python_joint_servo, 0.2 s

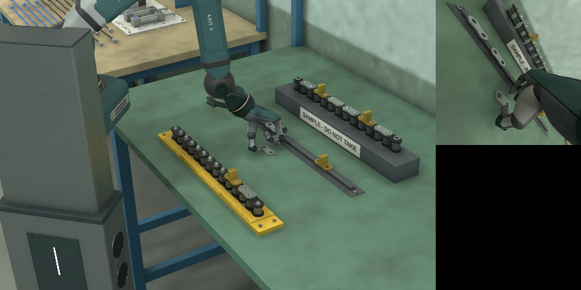R joints 65 45 129 -34 -24, 251 -417 8, -19 -18 -97, 69 -73 0, 20, tips 17 23 107, 17 71 108, 6 44 74. Torso joints 743. Base. Camera -1310 -771 950, 83 26 -50, 27 -96 -5
arm.servo_j([1.141, 0.780, 2.258, -0.587, -0.416])
arm.gripper.move(0.020)
arm.move_thumb(0.017, 0.023, 0.107)
arm.move_index(0.017, 0.071, 0.108)
arm.move_middle(0.006, 0.044, 0.074)
torso.move(0.743)
base.move(0.000, 0.000, 0.000)

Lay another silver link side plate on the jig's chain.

arm.servo_j([1.141, 0.806, 2.248, -0.605, -0.416])
arm.gripper.move(0.019)
base.move(0.000, 0.000, 0.001)
